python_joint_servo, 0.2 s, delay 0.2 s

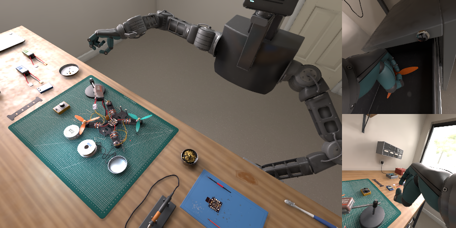R joints 113 107 -93 126 -144 68 -98, 477 -582 1068, 61 -18 -77, 44 -73 52, 5, tips 17 33 107, 18 62 108, 6 43 74, -10 40 66. L joints 53 54 -99 97 -163 64 -67, 489 332 530, 0 0 -100, -80 -60 0, 1, tips 17 -34 106, 18 -57 108, 6 -44 68, -10 -41 60. Torso joints 193. Base. Camera 916 131 1596, -53 -34 -78, -59 81 5
right.servo_j([1.967, 1.859, -1.616, 2.198, -2.522, 1.195, -1.703])
right.gripper.move(0.005)
right.move_thumb(0.017, 0.033, 0.107)
right.move_index(0.018, 0.062, 0.108)
right.move_middle(0.006, 0.043, 0.074)
right.move_ring(-0.010, 0.040, 0.066)
left.servo_j([0.925, 0.949, -1.724, 1.696, -2.842, 1.118, -1.174])
left.gripper.move(0.001)
left.move_thumb(0.017, -0.034, 0.106)
left.move_index(0.018, -0.057, 0.108)
left.move_middle(0.006, -0.044, 0.068)
left.move_ring(-0.010, -0.041, 0.060)
torso.move(0.193)
base.move(0.000, 0.000, 0.000)

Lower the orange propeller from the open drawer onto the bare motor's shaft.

right.move_thumb(0.017, 0.032, 0.106)
right.move_index(0.018, 0.061, 0.107)
left.servo_j([0.928, 0.963, -1.724, 1.719, -2.841, 1.127, -1.174])
left.gripper.move(0.000)
left.move_thumb(0.017, -0.035, 0.105)
left.move_index(0.019, -0.055, 0.107)
